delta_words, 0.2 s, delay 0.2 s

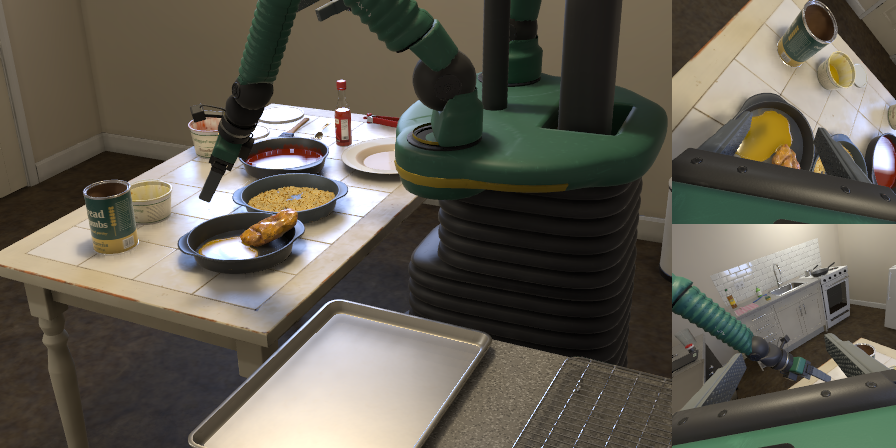R -78 366 1781, -77 25 -58, -58 8 81, 110. L -286 677 1688, -42 81 40, 17 -36 92, 87. Camera 876, -2 42 91, 100 5 0

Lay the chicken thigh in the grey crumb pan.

R right 1 away 1 tipaway 0 L right 88 down 14 away 50 tipnear 7 ccw 6 tipright 9 close 4
